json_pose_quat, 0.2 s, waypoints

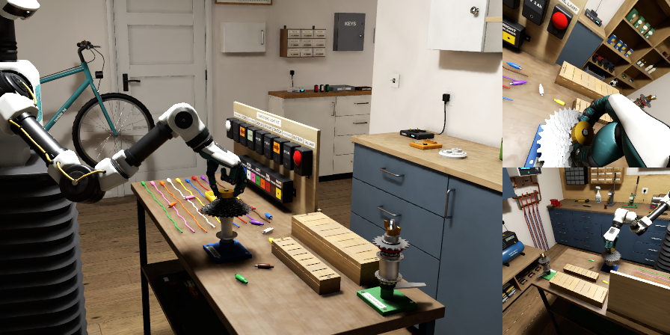R 574 -414 176, 1 1 -100, 99 -14 1, 33, tips 16 23 124, 25 71 125, 6 72 125, -10 41 58, -21 41 53. Base. Camera 328 -1699 581, 23 94 -25, 97 -24 1
{"arm": {"position": [0.574, -0.414, 0.176], "rotation": [0.001, 0.755, 0.656, 0.006], "gripper": 0.033, "thumb": [0.016, 0.023, 0.124], "index": [0.025, 0.071, 0.125], "middle": [0.006, 0.072, 0.125], "ring": [-0.010, 0.041, 0.058], "little": [-0.021, 0.041, 0.053]}, "base": [0.000, 0.000, 0.000]}

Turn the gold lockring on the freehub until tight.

{"arm": {"position": [0.573, -0.415, 0.176], "rotation": [0.002, 0.891, 0.454, 0.005], "gripper": 0.019, "thumb": [0.017, 0.045, 0.118], "index": [0.022, 0.058, 0.122], "middle": [0.005, 0.060, 0.121], "little": [-0.021, 0.041, 0.052]}}
